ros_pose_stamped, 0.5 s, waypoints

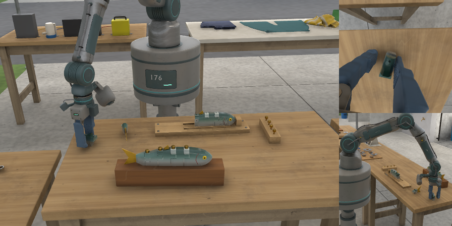R 596 -194 20, 0 1 -100, -99 12 1, 44. Base. Camera 1603 261 631, -89 -14 -44, -14 99 -2
pose: {position: {x: 0.5963, y: -0.1945, z: 0.0201}, orientation: {x: -0.663, y: 0.749, z: 0.004, w: 0.000}}
gripper: {position: 0.0444}
base: {forward: 0.0000, left: 0.0000, turn_left: 0.000}

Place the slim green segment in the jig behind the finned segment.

pose: {position: {x: 0.5966, y: -0.1949, z: 0.0225}, orientation: {x: -0.663, y: 0.749, z: 0.003, w: 0.001}}
gripper: {position: 0.0204}
base: {forward: 0.0000, left: 0.0001, turn_left: 0.000}
